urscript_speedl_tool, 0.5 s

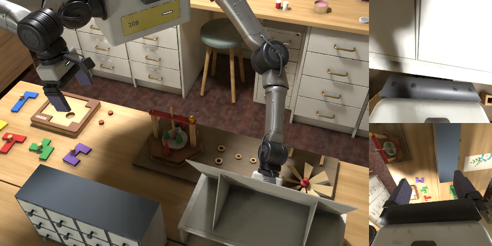R -304 624 722, 19 98 -10, -34 -3 -94, 94. L 190 1120 702, -25 69 -68, -94 0 34, 21. Base. Camera 1149, -4 72 70, 100 5 0

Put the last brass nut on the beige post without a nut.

speedl(in_tool([0.000, 0.000, 0.000, 0.00, 0.00, 0.00]), a=5) # right
rq_move(0) # right
speedl(in_tool([0.010, 0.001, -0.072, 0.00, 0.00, 0.00]), a=5) # left
rq_move(211) # left
set_base([0.000, 0.000, 0.000])
